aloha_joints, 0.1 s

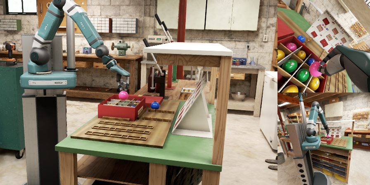R joints -64 20 125 -4 -1, 272 461 1006, 2 3 -100, 44 90 4, 1, tips 15 36 125, 16 59 126, 6 44 68. Torso joints 689. Base. Camera 1797 217 1308, -96 21 -20, 21 98 3
[-1.110, 0.349, 2.177, -0.069, -0.010, 0.01, 0.015, 0.036, 0.125, 0.016, 0.059, 0.126, 0.006, 0.044, 0.068, 0.689, 0.000, 0.000, 0.000]

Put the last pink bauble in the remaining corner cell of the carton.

[-1.195, 0.309, 2.239, -0.081, -0.004, 0.00, 0.016, 0.041, 0.123, 0.016, 0.054, 0.124, 0.006, 0.044, 0.067, 0.689, 0.000, 0.000, 0.000]
